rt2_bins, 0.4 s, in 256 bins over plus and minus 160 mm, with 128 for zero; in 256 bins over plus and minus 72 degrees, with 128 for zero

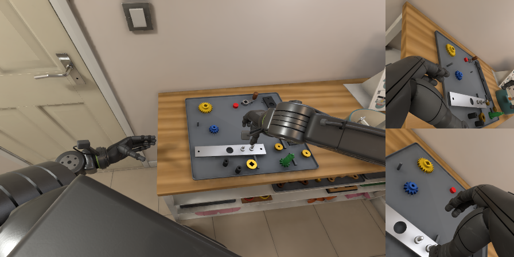R 467 -7 149, 2 -2 -100, 89 46 1, 55, tips 13 5 104, 20 73 106, 5 73 106, -8 33 56, -18 33 50. L 299 265 126, 29 -96 -3, -89 -29 36, 81, tips 13 10 103, 18 -89 104, 3 -90 105, -11 -90 102, -24 -88 86. Base. Camera 119 32 588, 54 24 -81, 41 -91 0

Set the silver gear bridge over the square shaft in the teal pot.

0 127 148 77 127 128 127 79 128 128 128 128 128 128 128 128 128 128 128 128 128 128 128 128 128 128 128 128 128 0 128 128 128 128 128 128 128 128 128 128 128 128 128 128 128 128 128 128
